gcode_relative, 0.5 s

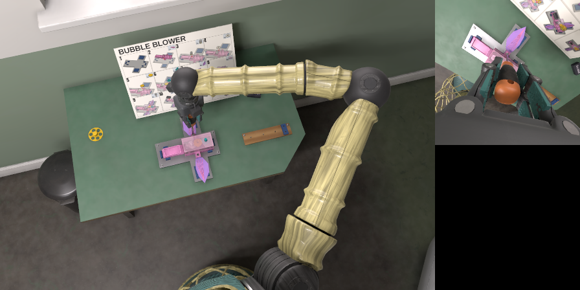R 641 -337 953, 0 0 -100, -6 -100 0, 30. Base. Camera 155 -78 2141, 28 -21 -94, -61 -79 0

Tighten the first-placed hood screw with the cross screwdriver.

G91 G1 X3.4 Y-2.4 Z-0.1 A0.1 B0.0 C54.7 S20.3
